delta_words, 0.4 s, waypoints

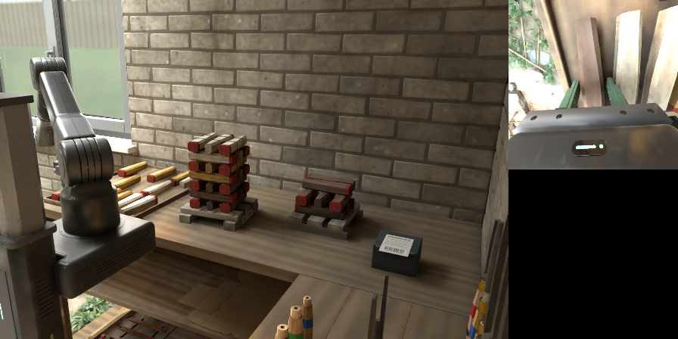R -733 596 1657, 1 100 0, 88 -1 -47, 47. Base. Camera 625, 0 29 96, 100 -1 0

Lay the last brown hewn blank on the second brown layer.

R down 2 tipaway 0 close 21 B500500500
